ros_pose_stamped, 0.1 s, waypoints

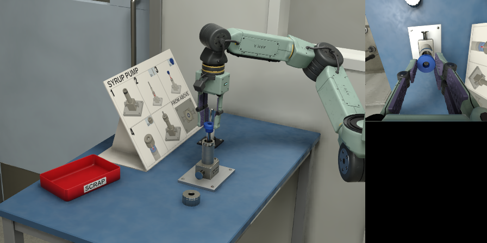R 668 11 185, 1 1 -100, 100 -9 1, 32. Camera -19 1483 852, 43 -82 -38, -88 -47 2
pose: {position: {x: 0.6679, y: 0.0106, z: 0.1850}, orientation: {x: 0.737, y: 0.676, z: 0.009, w: 0.002}}
gripper: {position: 0.0325}

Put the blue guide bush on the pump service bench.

pose: {position: {x: 0.6536, y: 0.0259, z: 0.2314}, orientation: {x: 0.817, y: 0.576, z: 0.006, w: 0.001}}
gripper: {position: 0.0000}
